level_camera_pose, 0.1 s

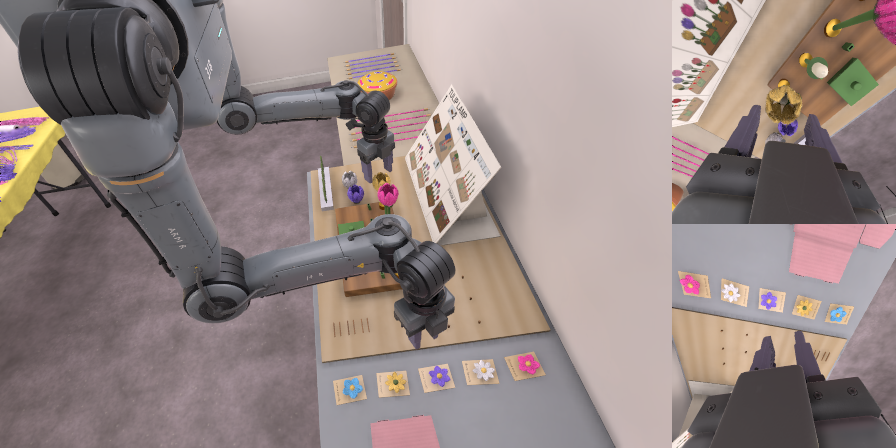R 71 717 370, 0 100 -1, -89 0 -45, 29. L 22 751 906, 1 100 0, -83 0 -56, 62. Base. Camera 928, -10 72 69, 99 13 0
R518679342500600499411500455029 L506688477501600500417500444062 B500500500

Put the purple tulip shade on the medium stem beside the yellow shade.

L498688483500600500417500445062
